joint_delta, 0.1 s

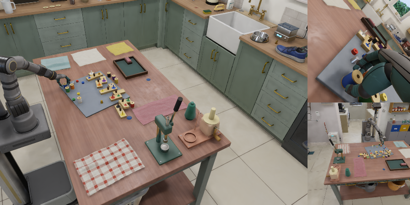R joints -101 -2 -51 135 -72 30 102, 363 243 42, 12 2 -99, 98 14 12, 31, tips 13 17 104, 20 61 105, 5 60 106. Torso joints 522. Base. Camera 222 -1269 1084, 39 65 -65, 87 -48 4

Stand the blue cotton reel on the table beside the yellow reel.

R500500500500499500501493t500504500i500496500m500496500 B500500500
